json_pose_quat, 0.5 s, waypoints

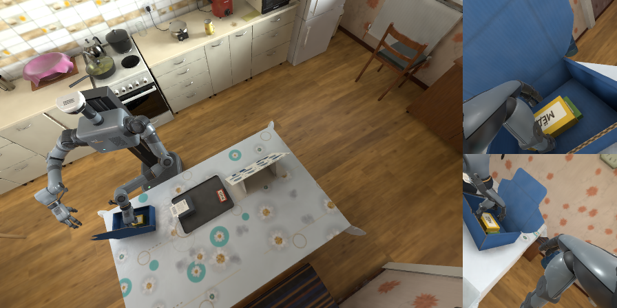R 515 -300 167, 21 10 -97, 88 41 23, 96, tips 17 -13 122, 29 106 123, 6 107 124, -13 40 67. L 588 7 58, 6 0 -100, -100 -1 -6, 74, tips 17 -1 123, 28 -91 125, 6 -92 124, -13 -40 66. Base. Camera 936 695 1403, -45 4 -89, 22 97 -7
{"right": {"position": [0.515, -0.300, 0.167], "rotation": [0.062, 0.533, 0.838, 0.098], "gripper": 0.096, "thumb": [0.017, -0.013, 0.122], "index": [0.029, 0.106, 0.123], "middle": [0.006, 0.107, 0.124], "ring": [-0.013, 0.040, 0.067]}, "left": {"position": [0.588, 0.007, 0.058], "rotation": [0.021, -0.709, 0.705, -0.019], "gripper": 0.074, "thumb": [0.017, -0.001, 0.123], "index": [0.028, -0.091, 0.125], "middle": [0.006, -0.092, 0.124], "ring": [-0.013, -0.040, 0.066]}, "base": [0.000, 0.000, 0.000]}

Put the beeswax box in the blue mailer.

{"right": {"rotation": [0.063, 0.533, 0.838, 0.099], "middle": [0.006, 0.106, 0.124]}, "left": {"position": [0.582, 0.072, 0.111], "rotation": [0.020, -0.708, 0.705, -0.019], "gripper": 0.096, "thumb": [0.017, 0.013, 0.121], "index": [0.029, -0.106, 0.123], "middle": [0.006, -0.107, 0.124], "ring": [-0.013, -0.040, 0.067]}}
